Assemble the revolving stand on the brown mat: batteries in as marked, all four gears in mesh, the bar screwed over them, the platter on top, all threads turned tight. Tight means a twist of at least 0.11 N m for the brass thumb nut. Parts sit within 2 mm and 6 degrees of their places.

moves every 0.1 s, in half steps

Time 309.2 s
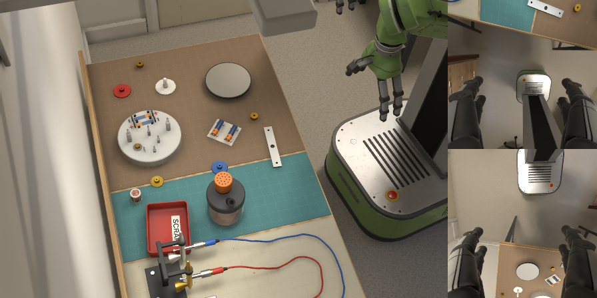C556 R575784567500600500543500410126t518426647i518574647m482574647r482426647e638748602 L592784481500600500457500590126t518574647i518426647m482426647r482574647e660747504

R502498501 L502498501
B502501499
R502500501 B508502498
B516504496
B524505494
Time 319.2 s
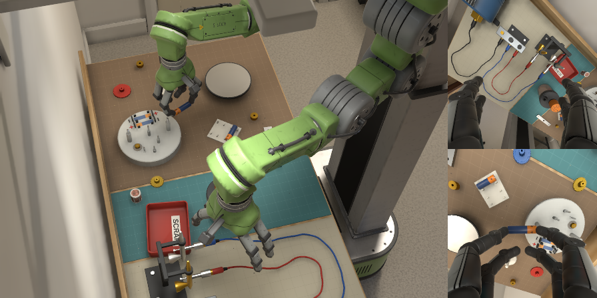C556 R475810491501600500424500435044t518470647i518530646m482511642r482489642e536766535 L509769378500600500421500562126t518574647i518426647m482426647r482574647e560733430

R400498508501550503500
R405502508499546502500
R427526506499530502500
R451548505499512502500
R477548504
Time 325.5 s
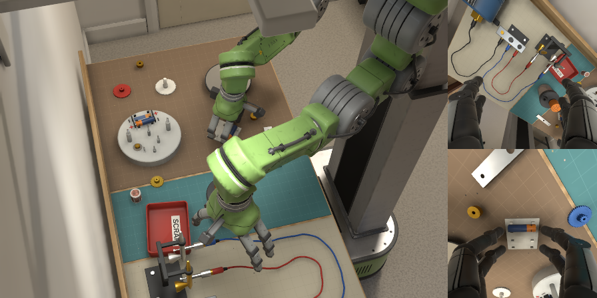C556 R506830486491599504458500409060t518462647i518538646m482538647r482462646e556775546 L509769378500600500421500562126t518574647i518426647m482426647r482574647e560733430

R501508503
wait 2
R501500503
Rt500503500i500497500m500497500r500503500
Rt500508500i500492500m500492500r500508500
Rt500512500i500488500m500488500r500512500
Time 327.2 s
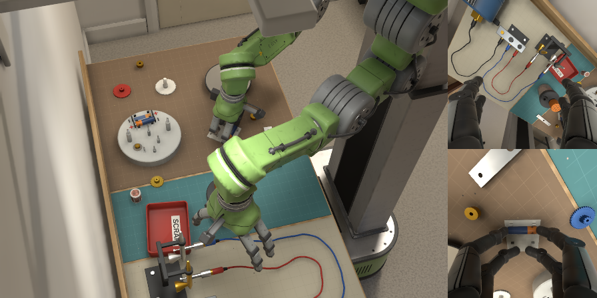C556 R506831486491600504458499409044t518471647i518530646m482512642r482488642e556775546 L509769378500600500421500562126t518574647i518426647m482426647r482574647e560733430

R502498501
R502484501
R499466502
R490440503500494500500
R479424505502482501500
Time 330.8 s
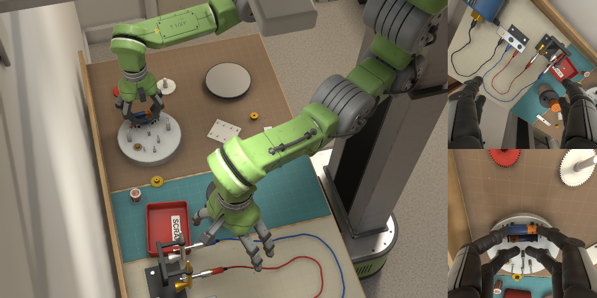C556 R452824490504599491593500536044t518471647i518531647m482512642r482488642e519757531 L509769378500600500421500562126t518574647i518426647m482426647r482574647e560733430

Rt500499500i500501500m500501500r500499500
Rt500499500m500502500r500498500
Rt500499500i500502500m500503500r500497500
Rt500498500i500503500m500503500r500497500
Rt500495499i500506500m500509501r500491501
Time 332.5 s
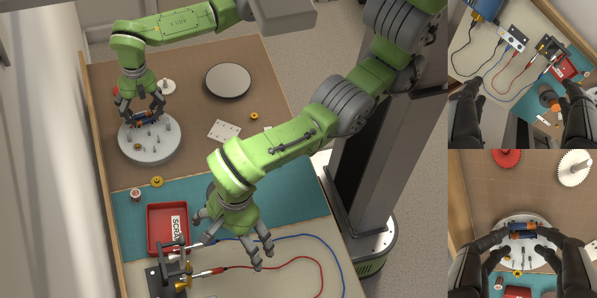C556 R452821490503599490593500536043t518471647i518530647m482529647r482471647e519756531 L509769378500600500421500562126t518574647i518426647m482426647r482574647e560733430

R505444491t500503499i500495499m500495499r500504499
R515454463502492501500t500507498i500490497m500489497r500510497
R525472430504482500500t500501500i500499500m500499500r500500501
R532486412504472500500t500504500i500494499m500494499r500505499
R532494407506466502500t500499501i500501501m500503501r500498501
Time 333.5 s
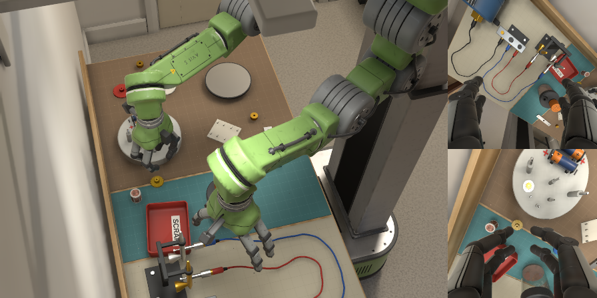C556 R465812451502600499566499575027t518478647i518521646m482521647r482479646e518745507 L509769378500600500421500562126t518574647i518426647m482426647r482574647e560733430

R517546457501476503500
R509548482499488502500
R503536499
R500520504497500501500
R500504504
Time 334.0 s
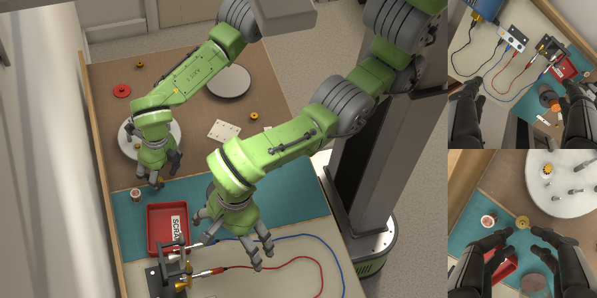C556 R467822445500600501557499582027t518478647i518521646m482522647r482479646e517745502 L509769378500600500421500562126t518574647i518426647m482426647r482574647e560733430

hold
hold
R501514503
R503530503
R503538503
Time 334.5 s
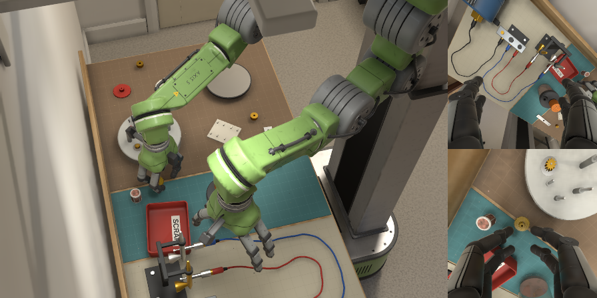C556 R467827445500600500557499582027t518478647i518521646m482522647r482479646e517745502 L509769378500600500421500562126t518574647i518426647m482426647r482574647e560733430

R504536501
R503530503
R503522503
R501510503
hold
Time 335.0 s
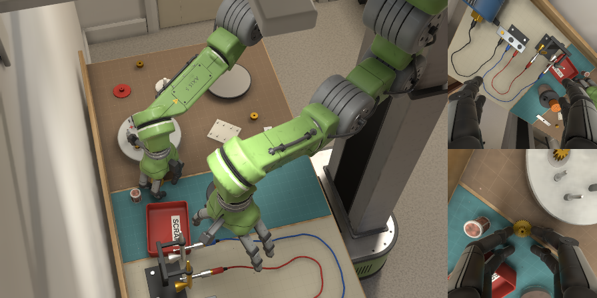C556 R467833445500600500557500582027t518479647i518522646m482522647r482479646e515746500 L509769378500600500421500562126t518574647i518426647m482426647r482574647e560733430

hold
Rt500503500i500498500m500497500r500502500
Rt500506500i500495500m500495500r500505500
hold
Rt500500499i500501500m500495500r500505500
Rt500499499m500495500r500505500
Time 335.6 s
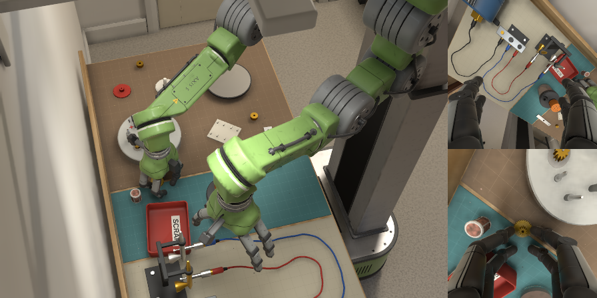C556 R467833445500600500557500582024t518481647i518521647m482516647r482484646e515746500 L509769378500600500421500562126t518574647i518426647m482426647r482574647e560733430

Rm500495500r500505500
Rm500495500r500505500
Rm500495500r500505500
Rm500495500r500505500
Rm500495500r500505500
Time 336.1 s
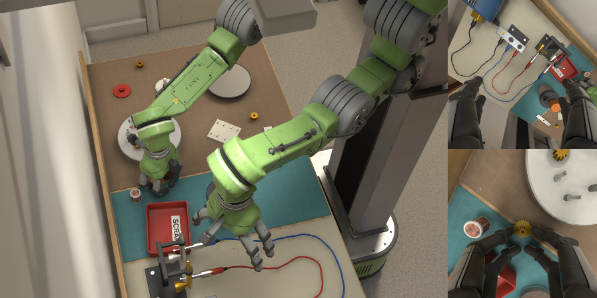C556 R467833445500600500557500582025t518480646i518521647m482509647r482491647e515746500 L509769378500600500421500562126t518574647i518426647m482426647r482574647e560733430

Rm500495500r500505500
Rt500501500i500499500m500499500r500501500
Rt500504499i500493498m500495497r500505497
Rt500506498i500491497m500493496r500507496
Rt500506498m500492496r500508496
Ri500492498r500507497
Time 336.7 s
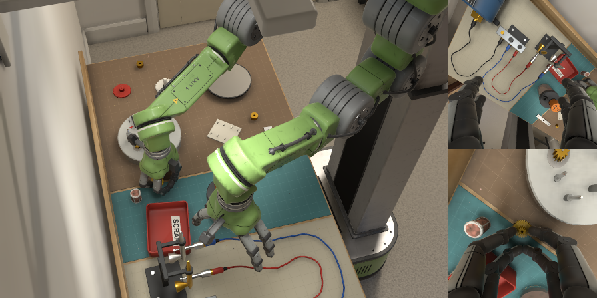C556 R467833445500600500557500582016t518485645i518517645m482506646r482494646e515746500 L509769378500600500421500562126t518574647i518426647m482426647r482574647e560733430

Rt500504499i500493498m500492497r500508497
Rt500504499i500492498m500491496r500509496
Ri500491497m500489495r500510495
R503498503t500505499i500490497m500488495r500511495
R501486503t500505498
R501470503
R503446503
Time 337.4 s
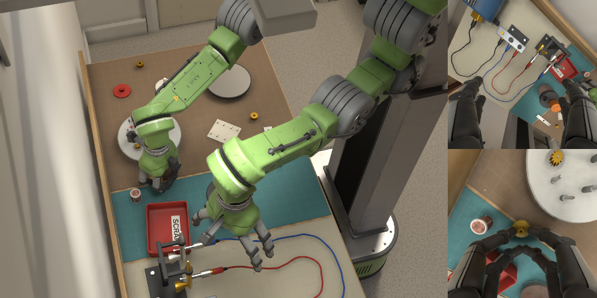C556 R467828445500600500557500582016t518484646i518516645m482505646r482494646e516746501 L509769378500600501421500562126t518574647i518426647m482426647r482574647e560733430

R502426507500498500500
R495414519500496500500
R485418537500494500500
R475446565501492498500
R465478583501492498500
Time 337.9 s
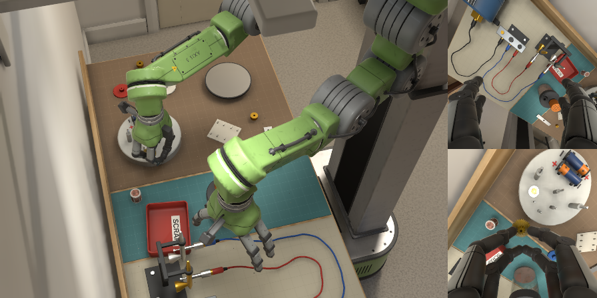C556 R463811455500600499553501585015t518484645i518516645m482505646r482494646e518746509 L509769378500600501421500562126t518574647i518426647m482426647r482574647e560733430

R468514578
R476538557503498499500e491508522
R488544530e493506508
R498536510e496506500
R503520503e498504499
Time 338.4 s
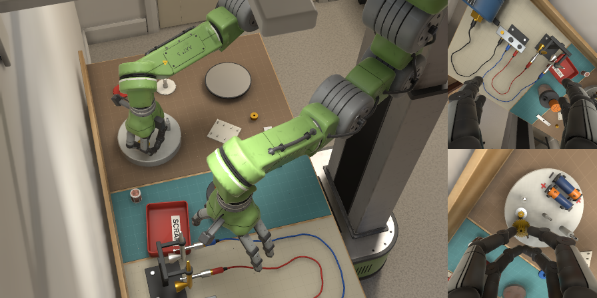C556 R458820465501600500552499586015t518484645i518516645m482505646r482494646e517749515 L509769378500600500421500562126t518574647i518426647m482426647r482574647e560733430

R502504501499498502500
hold
hold
hold
R501504503
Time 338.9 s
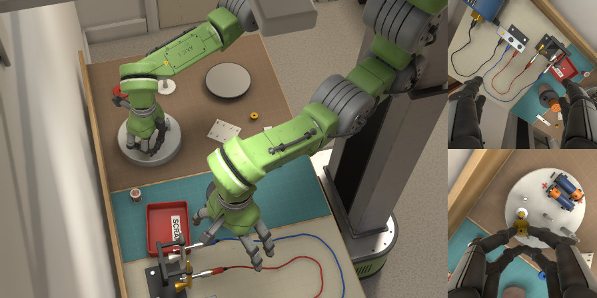C556 R458820465500600500551500586015t518484645i518516645m482505646r482494646e517749515 L509769378500600500421500562126t518574647i518426647m482426647r482574647e560733430

R502508501500502500500
R502508501
R502508501
R503510503
R501512503
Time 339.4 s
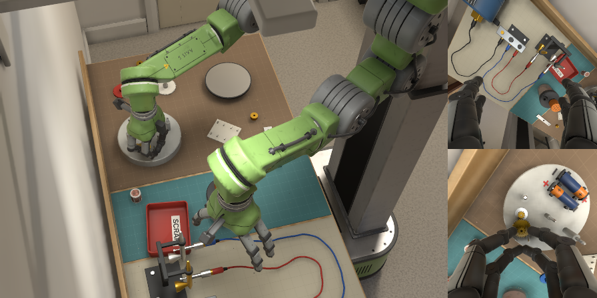C556 R459822465500600500552500586015t518485645i518516646m482505646r482494646e517750514 L509769378500600500421500562126t518574647i518426647m482426647r482574647e560733430

R499510502
R501510503
R501512503
R501510503
hold
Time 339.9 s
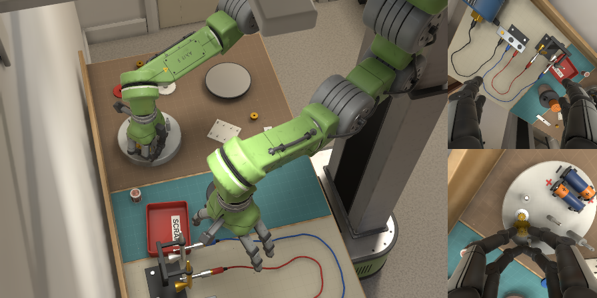C556 R458825465500600500552500586015t518485645i518516646m482505646r482494646e517750514 L509769378500600500421500562126t518574647i518426647m482426647r482574647e560733430

hold
R501498503
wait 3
Rm500490495r500510495
Rt500502500i500495499m500498498r500502498
Rt500498501i500501500m500509500r500492500
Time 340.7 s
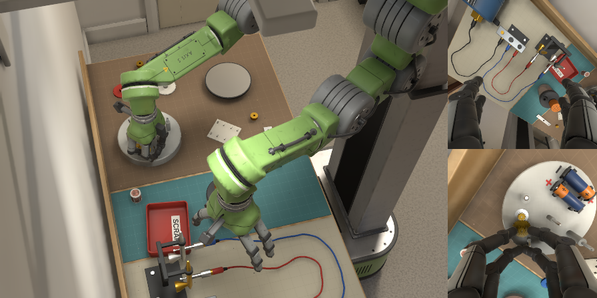C556 R458825465500600500552500586015t518485645i518516646m482506646r482493645e517750514 L509769378500600500421500562126t518574647i518426647m482426647r482574647e560733430

Rt500496501i500503501m500514501r500486501
Rt500495501i500504501r500488501
Ri500503501r500492501
hold
hold
R503494503
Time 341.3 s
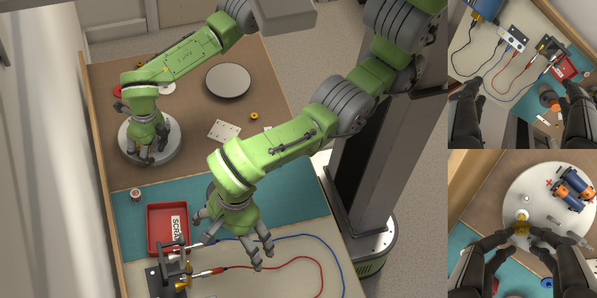C556 R458825465500600500552500586023t518480646i518519647m482519647r482481646e517750514 L509769378500600500421500562126t518574647i518426647m482426647r482574647e560733430

R501484503
R501468503t500501500
R502450501
R515442499
R545448494
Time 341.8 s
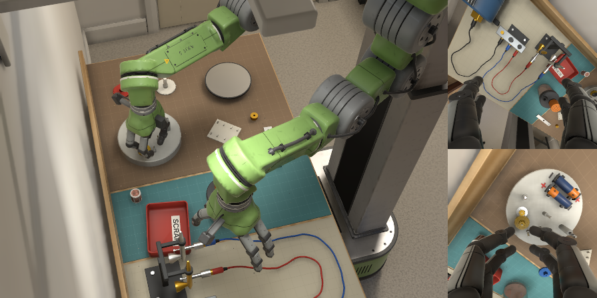C556 R459817464500600500552500586023t518481646i518519647m482520647r482481646e518749515 L509769378500600500421500562126t518574647i518426647m482426647r482574647e560733430

R573462490500502500500
R591482488
R598496487501504498500
R600502485501504498500
R601504484501504498500
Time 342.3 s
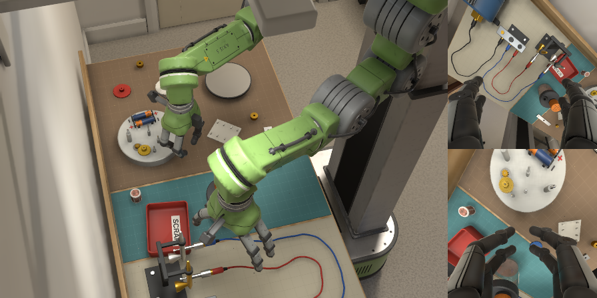C556 R482811460499600499554501584023t518481646i518519647m482520647r482481646e533753520 L509769378500600501421500562126t518574647i518426647m482426647r482574647e560733430

R601510484501504498500
R591518486501504498500
R577534489501504498500
R557542492
R530542499
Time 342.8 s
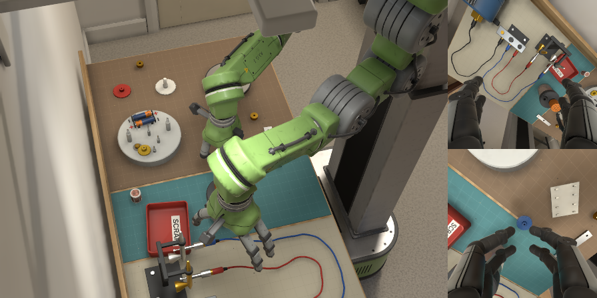C556 R504818456499600500557500582023t518481646i518519647m482520647r482481646e543759523 L509769378500600500421500562126t518574647i518426647m482426647r482574647e560733430

R510530502
R502514501
hold
R501498503
hold
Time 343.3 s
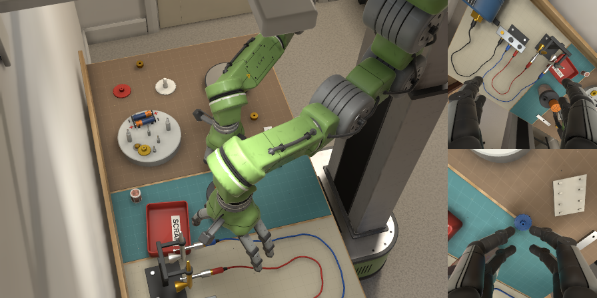C556 R505822456500600500557500582023t518481646i518519647m482520647r482481646e544760523 L509769378500600500421500562126t518574647i518426647m482426647r482574647e560733430

R503504503t500495500i500505500m500504500r500495500
R503518503t500494500i500506500m500506500r500494500
R503532503
R503540503t500497500
R502538501
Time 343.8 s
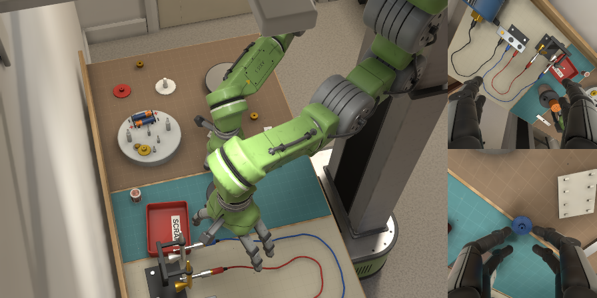C556 R506829456500600500557500582034t518475646i518525647m482525647r482475646e544762523 L509769378500600500421500562126t518574647i518426647m482426647r482574647e560733430

R501530503
R503518503
R501508503
hold
R501500503
hold
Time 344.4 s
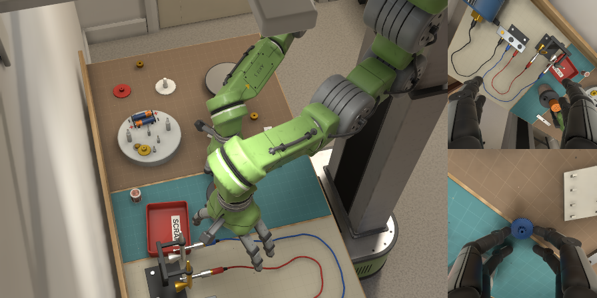C556 R506833456500600500557500582035t518474646i518525647m482526647r482475646e544763523 L509769378500600500421500562126t518574647i518426647m482426647r482574647e560733430

Rt500504500i500495500m500495500r500504500
Rt500510500i500490500m500490500r500510500
Rt500512500i500488500m500488500r500512500
Rt500501499i500496499m500498499r500502499
Rt500502497i500492496m500497497r500502497
Rt500508497i500484494m500490496r500509496
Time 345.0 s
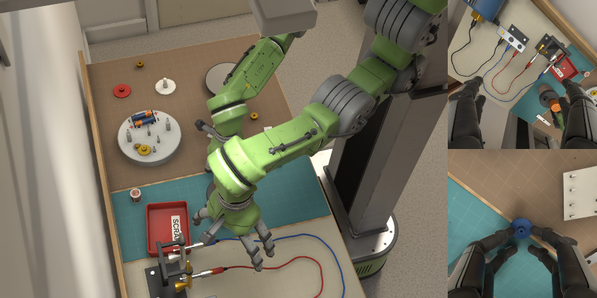C556 R506832456500600500557500582024t518480646i518520647m482517646r482483645e544763523 L509769378500600500421500562126t518574647i518426647m482426647r482574647e560733430

Rt500511498i500484496m500488497r500512497
Rt500512498i500485496m500489498r500511498
Rt500512497i500483495m500493498r500507498
Rr500504499
hold
R500498504
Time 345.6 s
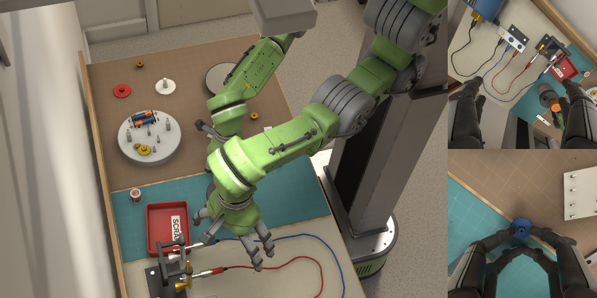C556 R506832456499600500557500582022t518482647i518519647m482506643r482493643e544763523 L509769378500600500421500562126t518574647i518426647m482426647r482574647e560733430

R500486504
R499462504
R494434504500502500500
R479420505500504500500
R453420510500508500500
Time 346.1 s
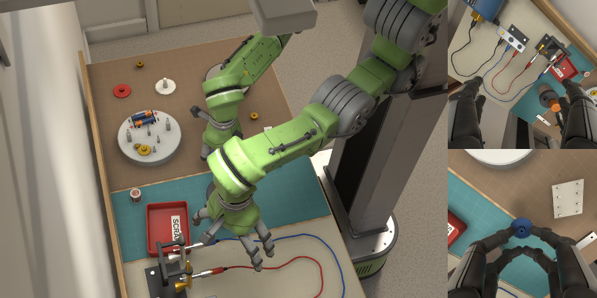C556 R502818457499600499558501581022t518482647i518520647m482506643r482493643e543760523 L509769378500600500421500562126t518574647i518426647m482426647r482574647e560733430

R428436515501512498500
R407458518501514498500
R398478520500514500500
R395492521500514500500
R400502519502512501500
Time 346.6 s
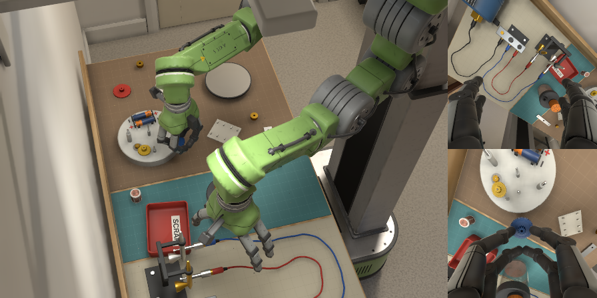C556 R476811462501600500568499573022t518482647i518520647m482506643r482493643e530753519 L509769378500600500421500562126t518574647i518426647m482426647r482574647e560733430

R411516519501508503500
R434528515499506504500
R467534508
R492530503499500502500
R504518501
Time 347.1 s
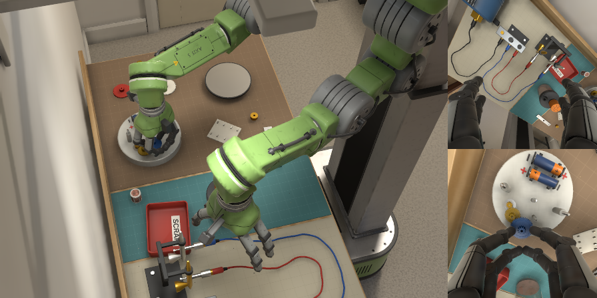C556 R464818464501600500571499571022t518482647i518520647m482506643r482493643e521752516 L509769378500600500421500562126t518574647i518426647m482426647r482574647e560733430

R504504501
hold
hold
R501500503
R502504501
R502508501
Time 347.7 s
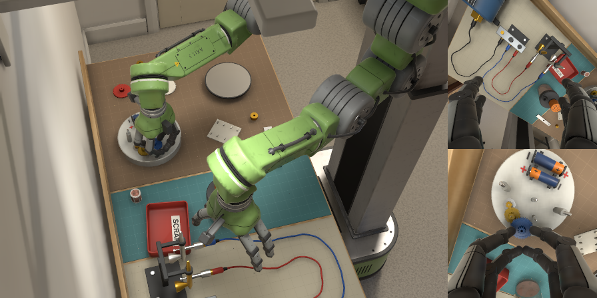C556 R464819464500600500571500571022t518482647i518520647m482506643r482493643e522752516 L509769378500600500421500562126t518574647i518426647m482426647r482574647e560733430

R502508501
R501510503
R501510503
R501510503
R501510503
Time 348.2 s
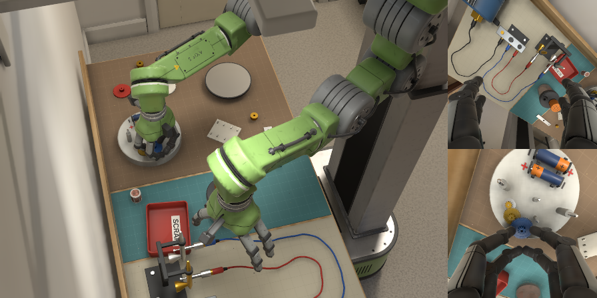C556 R464822463500600500571500571022t518482647i518520647m482506643r482493643e521753516 L509769378500600500421500562126t518574647i518426647m482426647r482574647e560733430

R503510503
R501508503
R501506503
hold
hold
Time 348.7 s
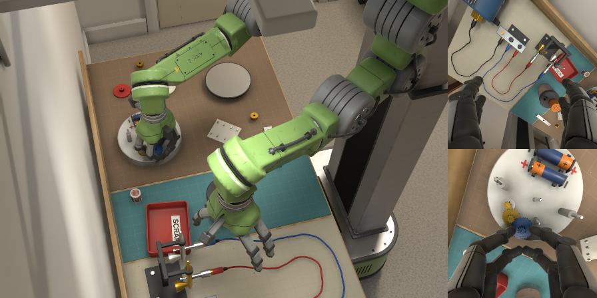C556 R464824464500600500571500571022t518482647i518520647m482506643r482493643e521754516 L509769378500600500421500562126t518574647i518426647m482426647r482574647e560733430

hold
Rm500497499
Rt500508497i500486495m500500499r500500499
Rt500502498i500494497m500508502r500492502
Rt500496499i500501499m500514503r500485503
Rt500495499i500503499m500515503r500485503
Rt500495500i500504500m500510502r500490502
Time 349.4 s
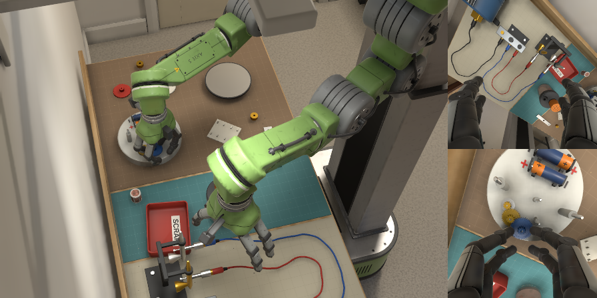C556 R464824464500600500571500571024t518480646i518520646m482518646r482482646e521754516 L509769378500600500421500562126t518574647i518426647m482426647r482574647e560733430

hold
R502490501t500497501
R501476503
R500456504t500500501
R498442510t500502500i500499500
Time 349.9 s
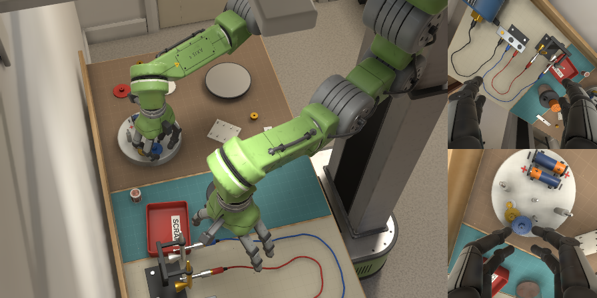C556 R464817464500600500571500571032t518476647i518523647m482522646r482478646e522753516 L509769378500600500421500562126t518574647i518426647m482426647r482574647e560733430

R487448534
R470466566
R458484585
R454494591
R454498591
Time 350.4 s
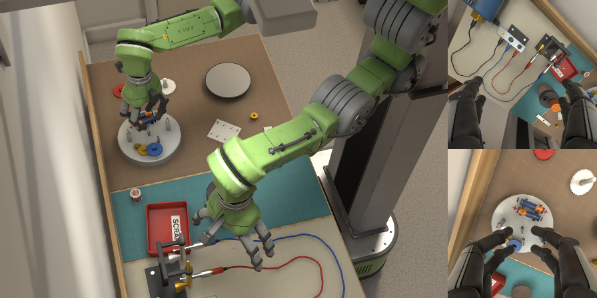C556 R455811483500600499571500571029t518477647i518522646m482522646r482478646e520752524 L509769378500600501421500562126t518574647i518426647m482426647r482574647e560733430

R456498592e484490535 Le498502499
R456498590
R456500590
R458502591
R456502590
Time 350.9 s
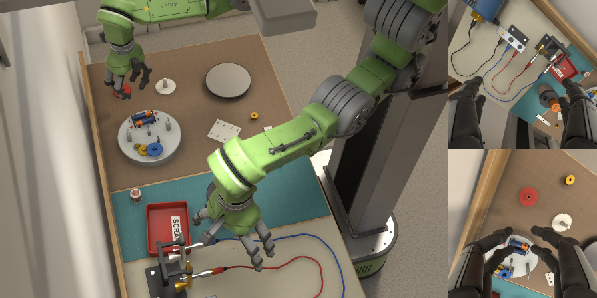C556 R443811507500600500571500571029t518477647i518522646m482522646r482478646e516750533 L509769378500600501421500562126t518574647i518426647m482426647r482574647e560733430

R462522575
R474546556
R485548533
R497538514
R502522501
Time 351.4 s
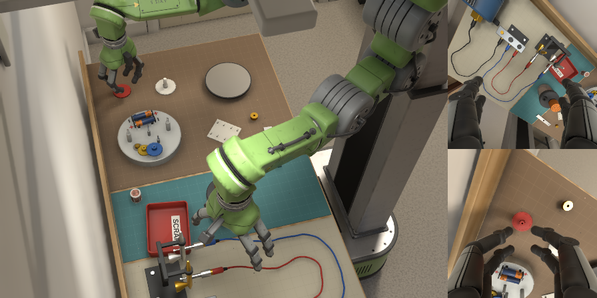C556 R437822518501600500571500571029t518477647i518522646m482522646r482478646e511752538 L509769378500600500421500562126t518574647i518426647m482426647r482574647e560733430

hold
hold
hold
R501514503t500498500i500502500m500502500r500498500
R503530503t500493500i500507500m500507500r500493500
